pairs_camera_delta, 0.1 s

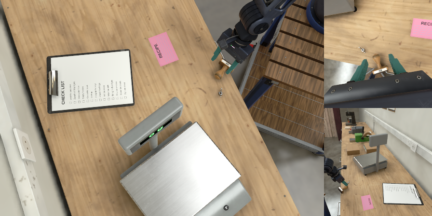R 212 -156 1207, -31 52 80, -70 -69 17, 60. Camera 2115, 1 -26 -97

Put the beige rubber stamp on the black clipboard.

position x=+24 y=-8 z=+12 rotation rx=-0.2 ry=+0.2 rz=-0.8
